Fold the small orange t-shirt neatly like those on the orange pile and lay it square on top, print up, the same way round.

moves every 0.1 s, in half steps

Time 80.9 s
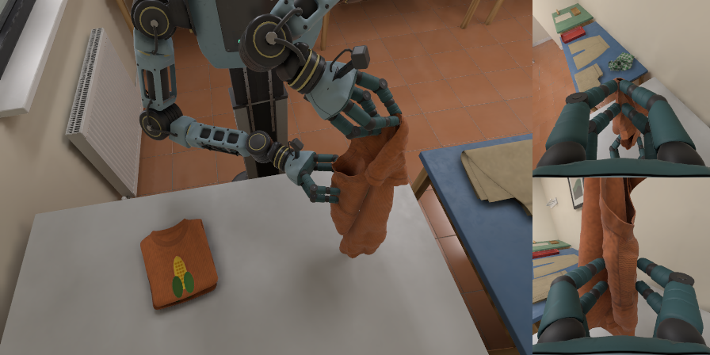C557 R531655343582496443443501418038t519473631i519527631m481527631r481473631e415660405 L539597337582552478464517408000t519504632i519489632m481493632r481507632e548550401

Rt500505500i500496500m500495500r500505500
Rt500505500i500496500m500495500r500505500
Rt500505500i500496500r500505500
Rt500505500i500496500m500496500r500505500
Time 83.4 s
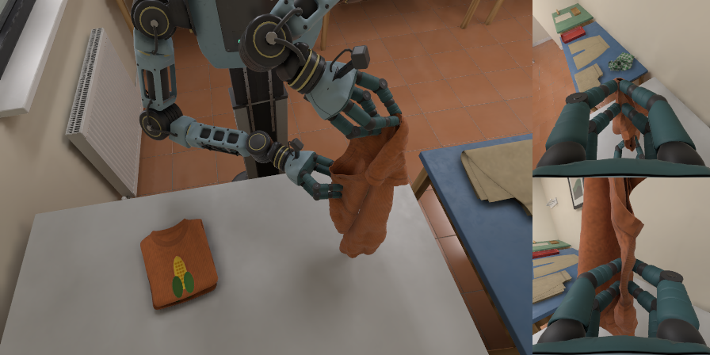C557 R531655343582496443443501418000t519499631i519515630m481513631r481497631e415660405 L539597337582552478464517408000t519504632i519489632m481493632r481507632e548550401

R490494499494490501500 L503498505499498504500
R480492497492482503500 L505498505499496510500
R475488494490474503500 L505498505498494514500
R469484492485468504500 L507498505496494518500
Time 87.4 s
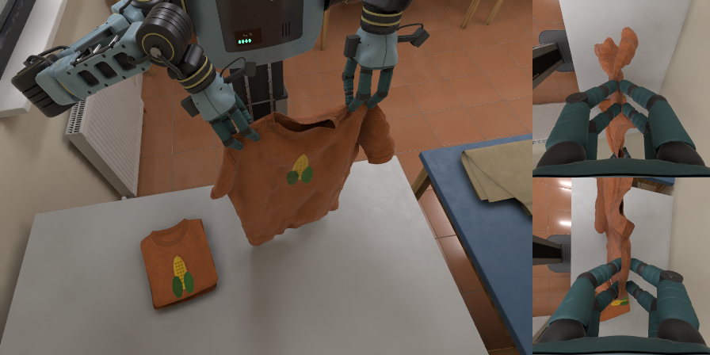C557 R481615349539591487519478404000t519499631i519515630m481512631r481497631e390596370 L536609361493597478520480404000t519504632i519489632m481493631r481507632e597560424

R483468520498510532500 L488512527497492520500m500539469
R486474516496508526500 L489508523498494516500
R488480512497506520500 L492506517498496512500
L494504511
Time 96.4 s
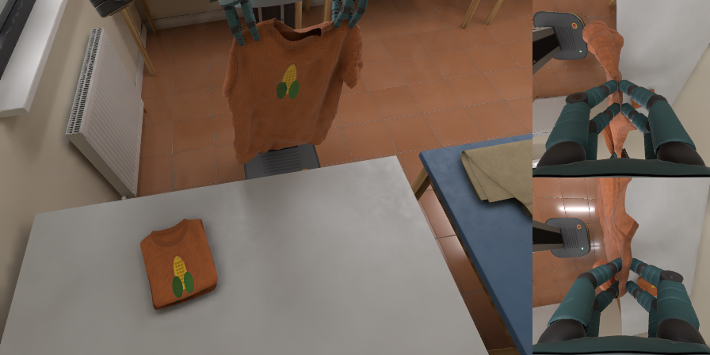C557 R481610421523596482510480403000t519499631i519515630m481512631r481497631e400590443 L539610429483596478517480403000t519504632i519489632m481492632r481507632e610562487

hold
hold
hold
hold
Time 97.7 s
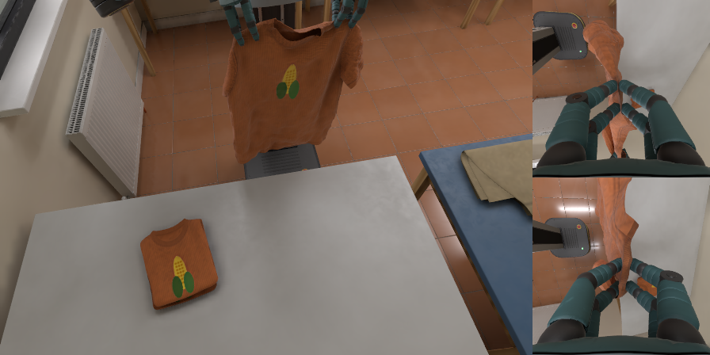C557 R481610421523596482510480403000t519499631i519515630m481512631r481497631e400590443 L539610429483596478517480403000t519504632i519489632m481492632r481507632e610562487

R499514506 L499512508
R499526510 L499522510
R498536514 L498532514
R496546516 L498540516
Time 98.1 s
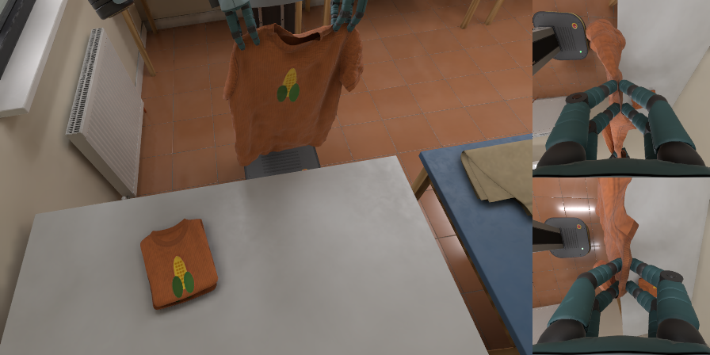C557 R481615422523596482510479403000t519499631i519515630m481512631r481497631e399592443 L538614430483596477517480403000t519504632i519489632m481492632r481507632e610563487

R496552518 L498546518
R496554518 L496546518
R496550518 L498542518
R496540516 L498534514e502504500
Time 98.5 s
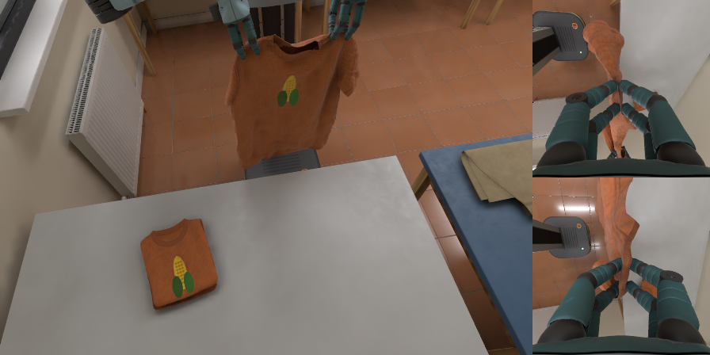C557 R480623425523596482510479403000t519499631i519515630m481512631r481497631e397596445 L538621433483596477517480403000t519504632i519489632m481492632r481507632e612566487

R496530512 L498526512
L499516508
R499508506
R499502504 L499502504
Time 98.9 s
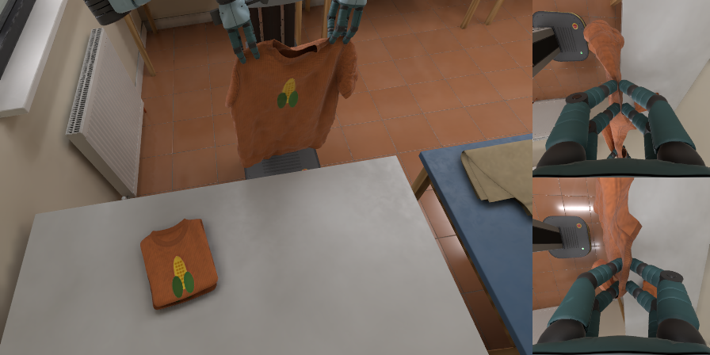C557 R480626426523596482510479403000t519499631i519515630m481512631r481497631e396597446 L538624434483596477517480403000t519504632i519489632m481492632r481507632e612566487

hold
hold
hold
hold
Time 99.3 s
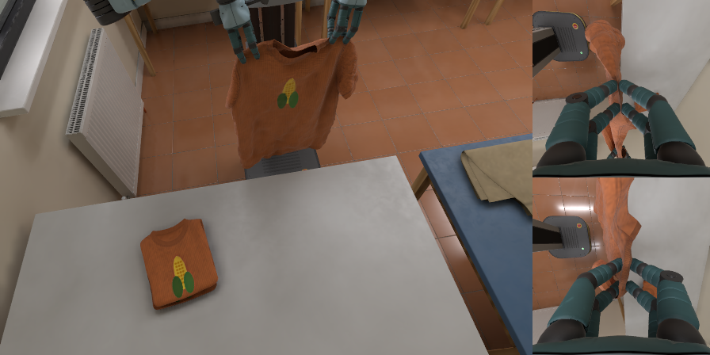C557 R480626426523596482510479403000t519499631i519515630m481512631r481497631e396597446 L538624434483596478517480403000t519504632i519489632m481492632r481507632e612566487

hold
L498498502
hold
hold
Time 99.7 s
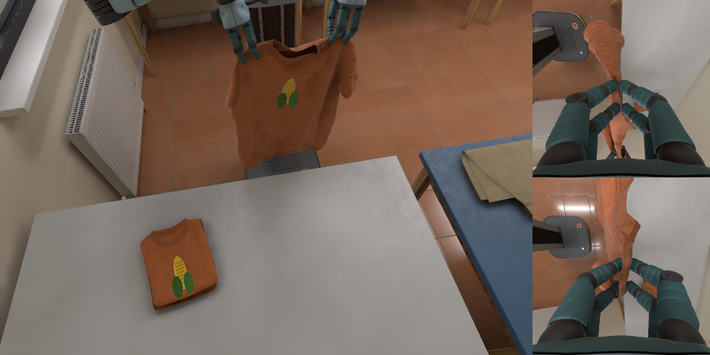C557 R480626426523596482510480403000t519499631i519515630m481512631r481497631e396597446 L538624434483596478517480403000t519504632i519489632m481492632r481507632e612566487

hold
hold
R500504502 L500504502
R500512502e500510500 L500512502e500514498
R499522504e500522500 L499522504e500524498
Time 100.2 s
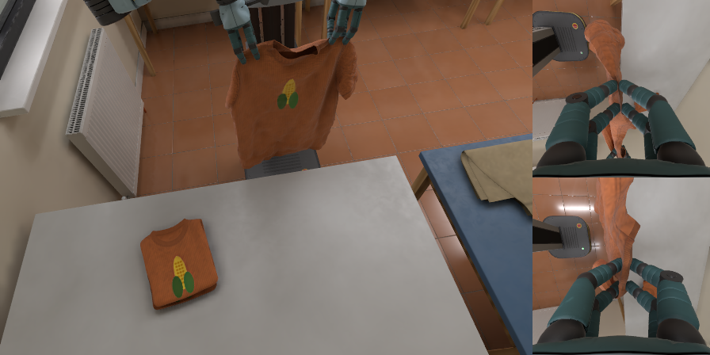C557 R480627426523596482510480403000t519499631i519515630m481512631r481497631e396598446 L537625434483596478517480403000t519504632i519489632m481492632r481507632e612566487

R499532504e500534500 L499534504e500538498
R500544502e500544500 L500544502e500546498
R500556502e500552500 L500556502e500552498
R500562502e500558502 L500562502e501556496
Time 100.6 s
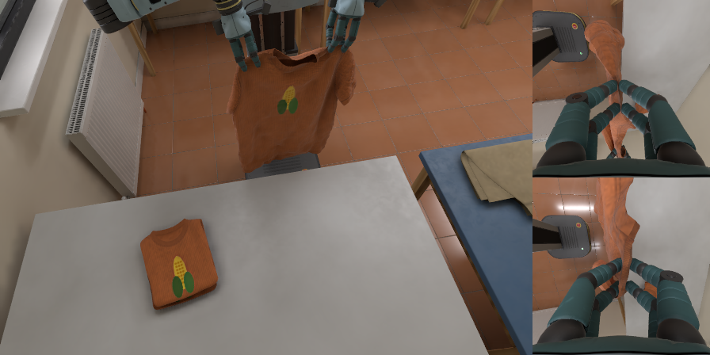C557 R480634426523596482510480403000t519499631i519515630m481512631r481497631e395604446 L537632434483596478517481403000t519504632i519489632m481492632r481507632e612573486

R500560502e500556500 L500560502e500554498
R500556502e500556500 L500556502e500554498
R500554502e500554500 L499554504e500554498
R499550504e500552500 L499550504e500552498
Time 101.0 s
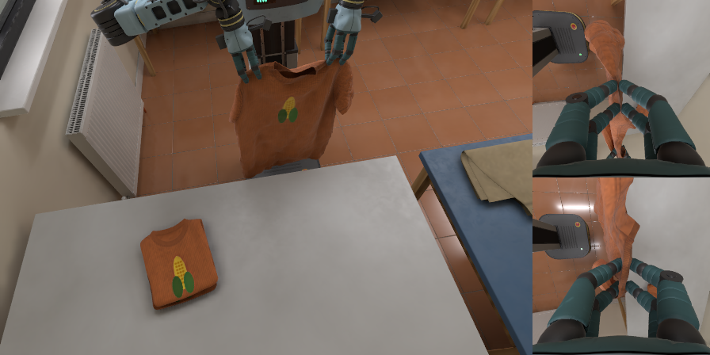C557 R480642426523596482510480403000t519499631i519515630m481512631r481497631e395613446 L537640434483596478517481403000t519504632i519489632m481492632r481507632e612582486

R499548504e500550500 L499548504e500550500
R499548504e500550498 L500548502e498550500
R500552502e500554498 L500552502e498554500
R500556502e502558498 L500556502e498558498
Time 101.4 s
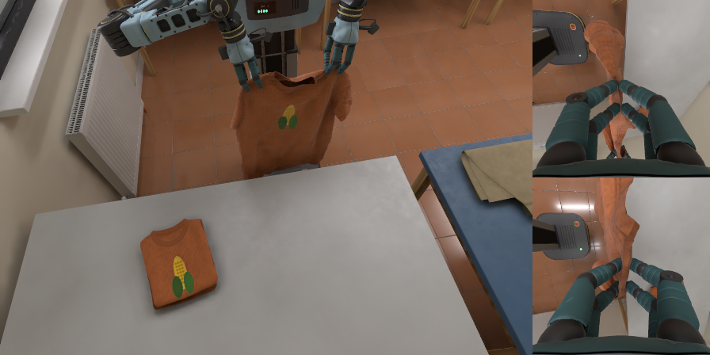C557 R480652426523596482510479403000t519499631i519515630m481512631r481497631e395621446 L537649434483596478517480403000t519504632i519489632m481492632r481507632e612590486

R500556502e502558498 L500556502e500558498
R500552502e502556498 L500552502e500556498
R500550502e500554500 L500550502e500554500
R500552502e500556500 L499552504e500556500
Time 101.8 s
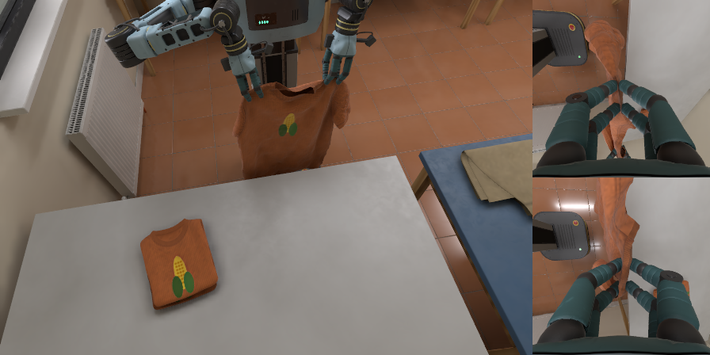C557 R480661426523596482510480403000t519499631i519515630m481512631r481497631e395630446 L537658434483596478517481403000t519504632i519489632m481492632r481507632e612599486

R500556502e500558500 L499556504e500558500
R500558502e500558500 L500558502e500558498
R500554502e500556500 L500554502e500556498
R500554502e500554500 L500554502e500554498
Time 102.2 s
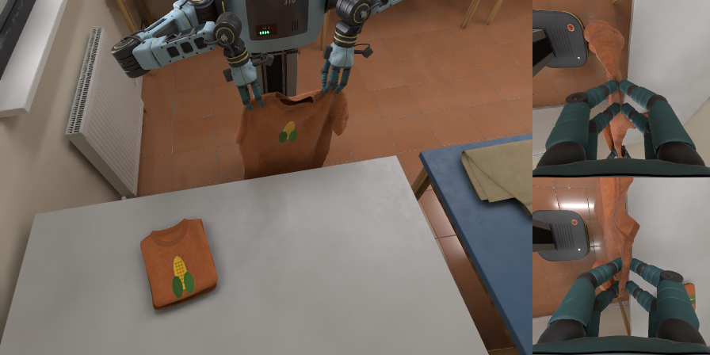C557 R480670426523596482510480403000t519499631i519515630m481512631r481497631e395639446 L537667434483596478517480403000t519504632i519489632m481492632r481507632e612608486

R499552504e500554500 L500552502e500552500
R499552504e500554500 L500552502e498554500
R500554502e500558498 L500554502e498556500
R500558502e500560498 L500558502e500560498
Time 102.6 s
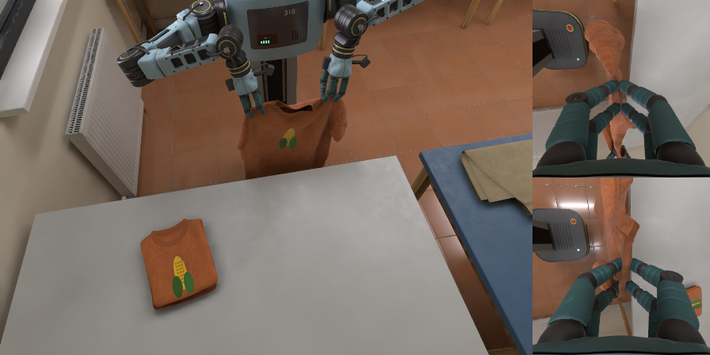C557 R480678426523596482510479403000t519499631i519515630m481512631r481497631e395648446 L537676434483596478517480403000t519504632i519489632m481492632r481507632e612617486

R500556502e502558498 L500556502e500558498
R500554502e500556500 L500554502e500556498
R500548502e502552498 L500550502e500552500
R500542502e502550498 L499542504e500550502
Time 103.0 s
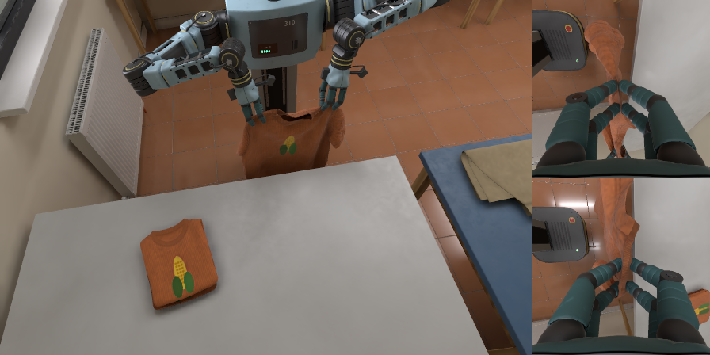C557 R480686426523596482510480403000t519499631i519515630m481512631r481497631e395657446 L537684434483596478517480403000t519504632i519489632m481492632r481507632e612626486

R500530502e502540498 L500530502e498540502
R500518502 L500518502
hold
hold
